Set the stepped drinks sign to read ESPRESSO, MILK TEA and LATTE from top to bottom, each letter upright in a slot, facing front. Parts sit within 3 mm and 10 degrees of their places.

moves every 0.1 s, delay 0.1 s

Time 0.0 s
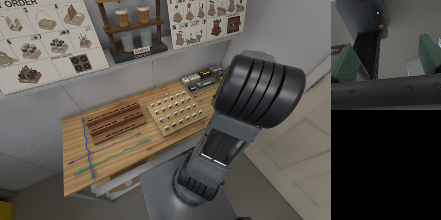C552 R571625355500600500593500538094e535539287

hold
B505500506
B516500519
B526501531
B527501533
R499500500 B517500519
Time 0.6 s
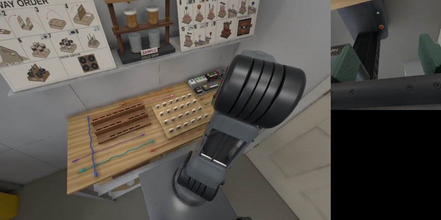C552 R571625354500600500593500538094e536539285

R501499498
hold
hold
hold
hold
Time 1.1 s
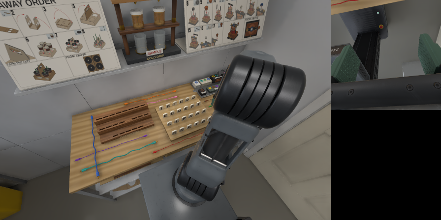C552 R571625354500600500593500538094e535539287

R498501500500499500460
R495504501500497500460
R491507503500493500460
R487510504500490500500
R483513504500488500460
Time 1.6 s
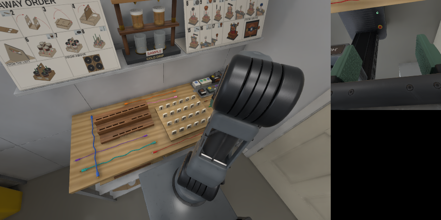C552 R568627355500600500589500545082e535539288

R481514504500487500460
R481514505500486500460
R481515505500486500462
R480516505500487500500
R481515505500487500500
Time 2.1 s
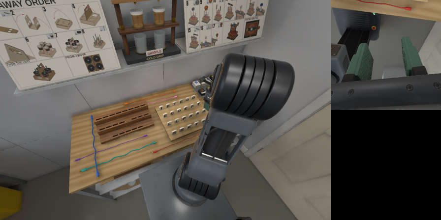C552 R557636358501600500574500568038e534540291

R481515505500486501500
R481516505500486501500
R481516505501487500500
R481515505501487500500
R481515505500487500500
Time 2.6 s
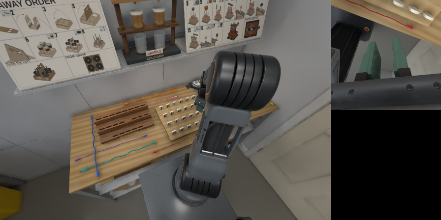C552 R547644361500600500556500583021e533541296

R482516505500487500500
R482516505500487500500
R482516504500487501500
R482516505500487501500
R482517505500488500500
